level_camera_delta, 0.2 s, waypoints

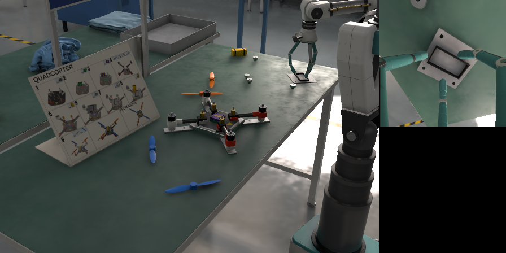R 505 781 1895, 0 100 -1, -12 1 99, 64, tips 0 -38 199, 33 19 199, -33 20 199. Base. Camera 817, 0 49 87, 100 0 0

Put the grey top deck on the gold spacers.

R500518500500500500501t500500500i500500500m500500500 B500500500
